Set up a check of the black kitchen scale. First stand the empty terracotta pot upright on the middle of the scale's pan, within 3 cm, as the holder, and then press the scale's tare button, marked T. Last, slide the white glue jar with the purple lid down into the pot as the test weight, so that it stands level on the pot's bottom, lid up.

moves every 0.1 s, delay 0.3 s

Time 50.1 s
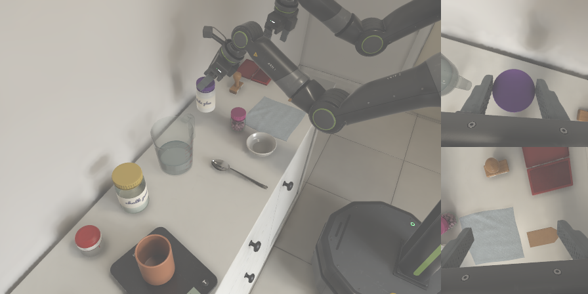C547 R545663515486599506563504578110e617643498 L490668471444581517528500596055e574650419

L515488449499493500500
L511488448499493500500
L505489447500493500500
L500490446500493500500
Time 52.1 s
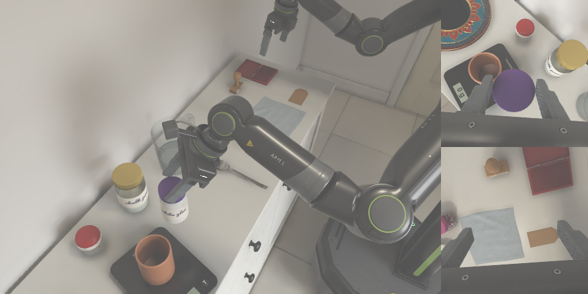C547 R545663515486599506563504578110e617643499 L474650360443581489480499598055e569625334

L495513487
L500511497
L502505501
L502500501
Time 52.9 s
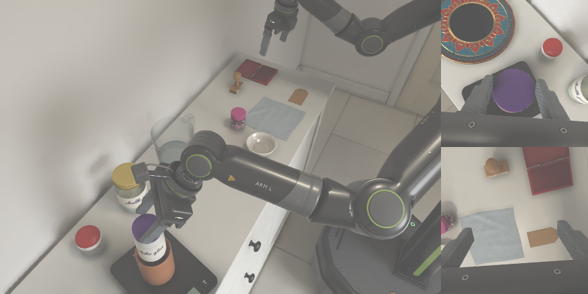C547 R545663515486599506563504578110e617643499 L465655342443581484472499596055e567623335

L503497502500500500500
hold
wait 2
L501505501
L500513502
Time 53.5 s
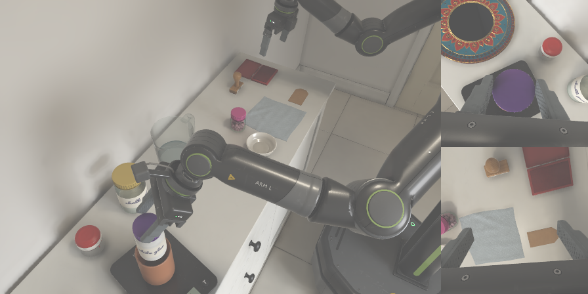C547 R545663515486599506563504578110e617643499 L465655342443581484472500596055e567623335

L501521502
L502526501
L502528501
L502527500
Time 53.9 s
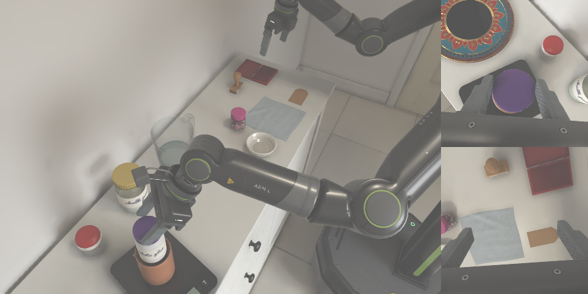C547 R545663515486599506563504578110e617643499 L464660343443581484472499596055e567625336

L503526501
L503524501
L502518500
L502511501
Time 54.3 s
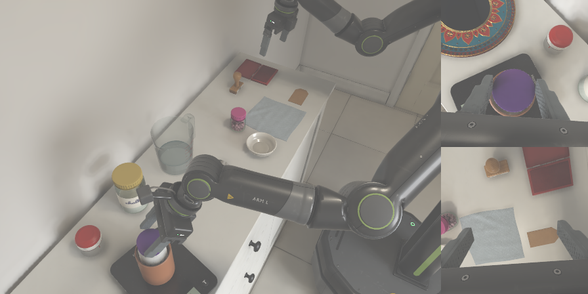C547 R545663515486599506563504578110e617643499 L464673343443581484472500596055e568631339

L503505501
L503503500
hold
hold
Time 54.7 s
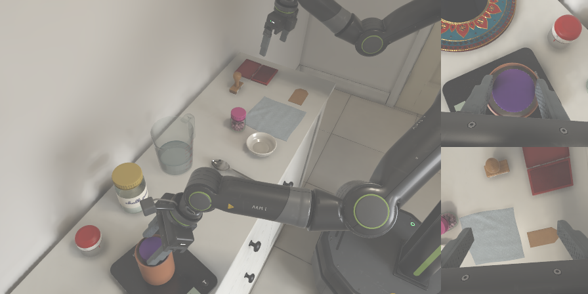C547 R545663515486599506563504578110e617643499 L464681343443581484472499596055e569635342

hold
L501500500500500500511
hold
hold
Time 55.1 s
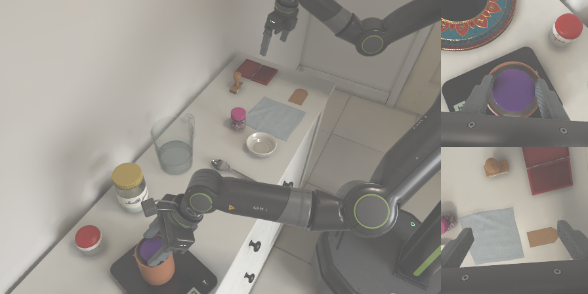C547 R545663515486599506563504578110e617643499 L464682343443581484472499596055e569635343

hold
hold
hold
L503495500
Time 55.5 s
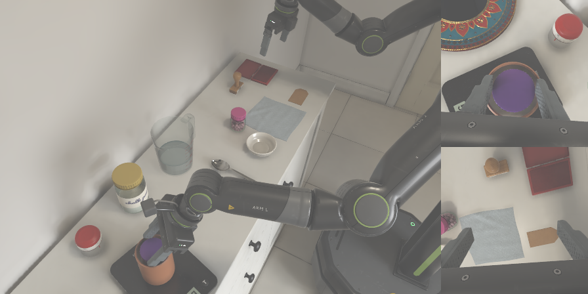C547 R545663515486599506563504578110e617643499 L464682343443581484472500596062e569635343

L503488500
L506477501500500500540
L513469503500500500540
L522466506500500500530
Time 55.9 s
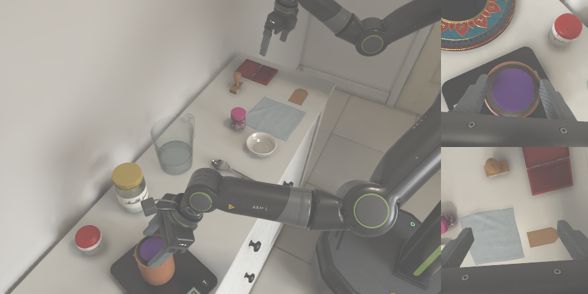C547 R545663515486599506563504578110e617643499 L464682343443581484472500596066e569635343

L530468508
L532473509
L528479508
L521485506
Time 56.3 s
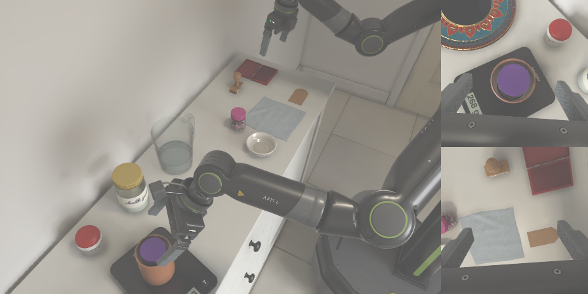C547 R545663515486599506563504578110e617643499 L471668345443581484472500596110e572631335

L513490504
L507494502
hold
hold
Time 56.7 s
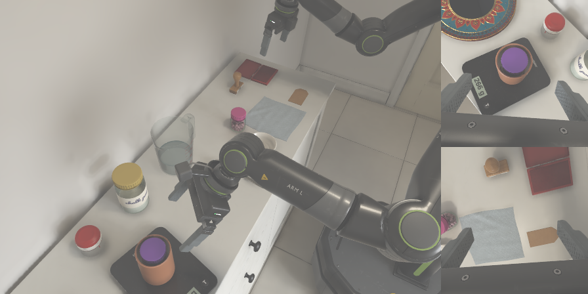C547 R546663515486599506563504578110e617643499 L481660348443581484472500596110e578625325

hold
hold
hold
hold
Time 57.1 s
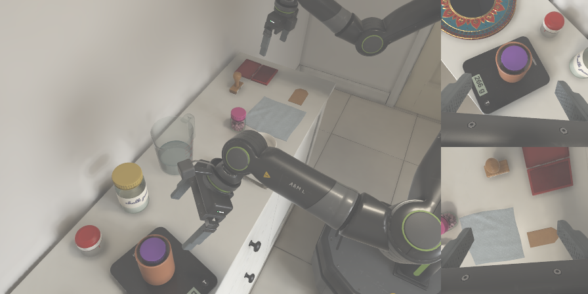C547 R545663515486599506563504578110e617643499 L482660348443581484472500596110e579624324

hold
hold
hold
hold
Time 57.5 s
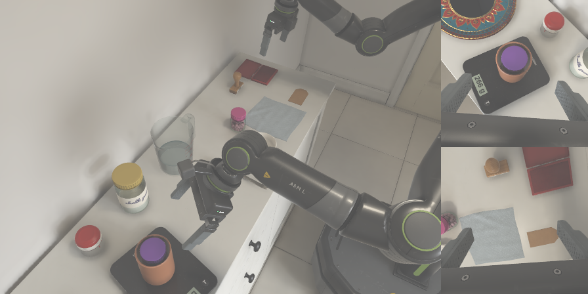C547 R545663515486599506563504578110e617643499 L482660348443581484472500596110e579623324

hold
hold
hold
hold
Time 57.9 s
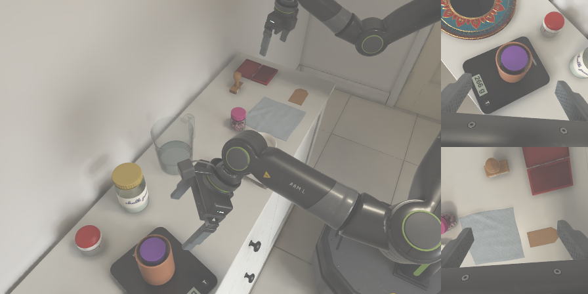C547 R545663515486599506563504578110e617643499 L482660348443581484472500596110e579623324

done
